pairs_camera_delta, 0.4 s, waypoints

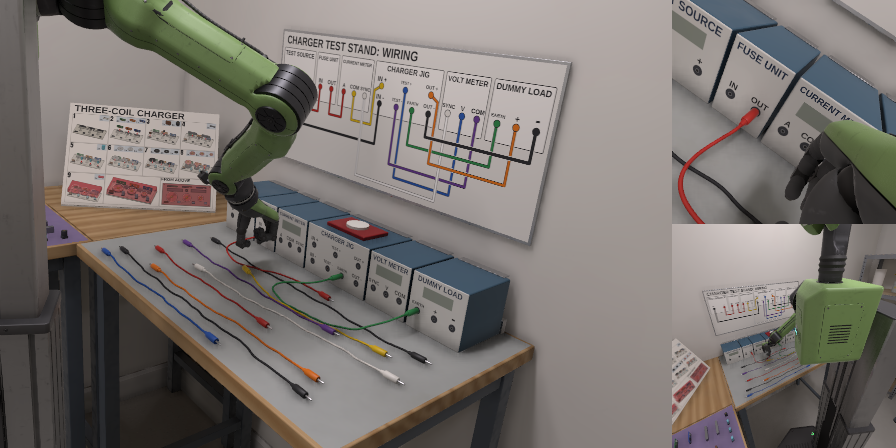R -187 53 1333, -16 92 36, 66 -18 73, 11, tips 17 29 106, 17 65 108, 6 43 75, -10 41 66. Base. Camera 536, 11 -95 -31

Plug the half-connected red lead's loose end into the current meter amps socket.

position x=-43 y=+5 z=+14 rotation rx=+3.8 ry=+3.7 rz=+10.1 grip=-1 thumb thumb_x=+0 thumb_y=+0 thumb_z=+0 index index_x=+0 index_y=+0 index_z=+0 middle middle_x=+0 middle_y=+0 middle_z=+0 ring ring_x=+0 ring_y=+0 ring_z=+0 | base forward=+0 left=+0 turn_left=+0.0
